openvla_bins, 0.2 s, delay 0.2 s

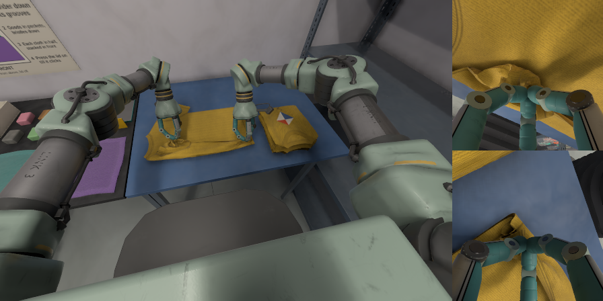R 80 -48 665, 9 88 47, -75 37 -54, 0, tips 0 -8 143, 5 3 142, -6 6 143. L -204 -56 664, 9 86 50, 29 -50 81, 0, tips 0 8 143, 6 -4 143, -4 -1 141. Base. Head -12 54. Camera 549, 0 -58 -82

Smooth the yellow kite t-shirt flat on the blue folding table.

128 128 128 128 128 128 29 128 128 128 128 128 128 128 128 128 128 128 128 128 128 128 31 128 128 128 128 128 128 128 128 128 128 128 128 128 128
